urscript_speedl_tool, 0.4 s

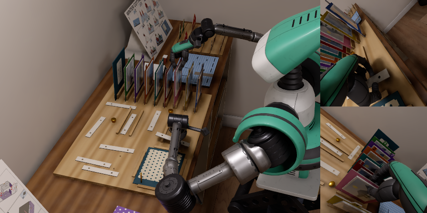R 83 925 1527, -3 100 0, -96 -3 27, 0, tips 16 39 125, 24 54 126, 7 54 126, -10 42 56, -22 42 51. L 79 1091 1227, -15 99 5, -27 1 -96, 9, tips 18 -30 107, 19 -62 109, 6 -45 63, -10 -43 55, -22 -42 51. Base. Camera 1923, 0 60 80, 100 0 0

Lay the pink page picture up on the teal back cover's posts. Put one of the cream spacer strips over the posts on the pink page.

speedl(in_tool([0.169, -0.003, -0.062, 0.01, 0.48, 0.01]), a=5) # right
rq_move(255) # right
set_thumb([0.000, 0.000, 0.000]) # right
set_index([0.000, 0.000, 0.000]) # right
set_middle([0.000, 0.000, 0.000]) # right
set_ring([0.000, 0.000, 0.000]) # right
set_little([0.000, 0.000, 0.000]) # right
speedl(in_tool([-0.054, 0.172, -0.042, 0.00, 0.00, 0.00]), a=5) # left
rq_move(255) # left
set_thumb([0.000, 0.000, 0.000]) # left
set_index([0.000, 0.000, 0.000]) # left
set_middle([0.000, 0.000, 0.000]) # left
set_ring([0.000, 0.000, 0.000]) # left
set_little([0.000, 0.000, 0.000]) # left
set_base([0.000, 0.000, 0.000])
